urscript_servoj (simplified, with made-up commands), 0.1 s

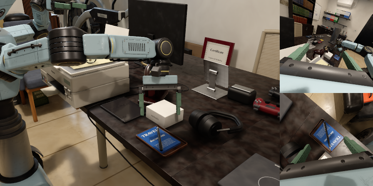R joints -40 116 25 74 -84 91 124, 385 -635 103, -21 -30 -93, -80 60 -1, 110. L joints 86 25 -49 126 54 -57 -130, 384 -66 396, 49 -87 -7, -87 -49 9, 110. Torso joints 92. Camera -118 -1162 509, 56 71 -42, 78 -62 0
right: servoj([-0.6944, 2.0171, 0.4402, 1.2906, -1.4730, 1.5885, 2.1683])
right: rq_move(0)
left: servoj([1.4970, 0.4380, -0.8552, 2.1935, 0.9478, -0.9901, -2.2674])
left: rq_move(0)
set_torso([0.092])

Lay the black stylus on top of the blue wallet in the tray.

right: servoj([-0.6961, 2.0742, 0.4596, 1.2704, -1.4276, 1.6209, 2.1775])
